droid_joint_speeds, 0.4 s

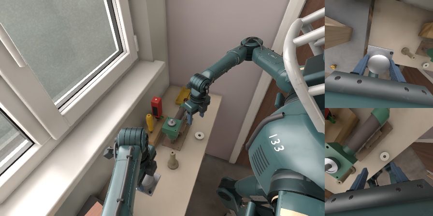R joints 88 50 -97 119 -96 84 -86, 391 -183 162, 1 -1 -100, -41 -91 0, 64. L joints 106 50 -102 114 100 -87 69, 411 197 246, -1 0 -100, 10 -99 0, 55. Torso joints 381. Base. Camera 203 372 817, 39 -59 -71, -87 -50 -7

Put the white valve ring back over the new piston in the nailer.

[-0.36, 0.11, -0.21, 0.01, -0.45, -0.32, 0.00, 0.41, 0.00, 0.00, 0.00, 0.00, 0.00, 0.00, 0.00, 0.57, 0.001, 0.000, 0.000, 0.000]
